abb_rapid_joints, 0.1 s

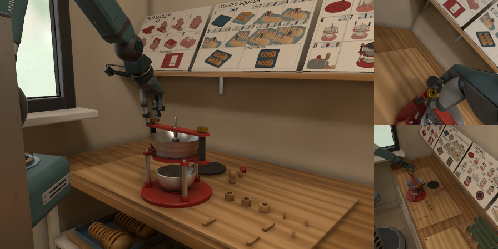R joints 29 6 127 10 0, 480 -219 225, 0 0 -100, 87 -49 0, 16, tips 16 25 125, 15 67 126, 7 44 69. Torso joints 650. Base. Camera -472 -366 382, 98 4 -18, 4 -100 0
MoveAbsJ [29.4,6.2,126.8,9.9,-0.1], vmax, fine, tool0;
g_MoveTo 15.5;
Set_thumb [16.5,25.2,124.8];
Set_index [14.9,67.0,126.0];
Set_middle [6.7,44.4,69.0];
Set_torso [650.0];
Set_base [0.0,0.0,0.0];

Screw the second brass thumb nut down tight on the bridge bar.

MoveAbsJ [29.4,6.2,126.7,9.9,-0.1], vmax, fine, tool0;
g_MoveTo 18.6;
Set_thumb [9.4,23.7,124.8];
Set_index [21.4,68.5,126.0];
Set_middle [6.7,44.4,68.6];
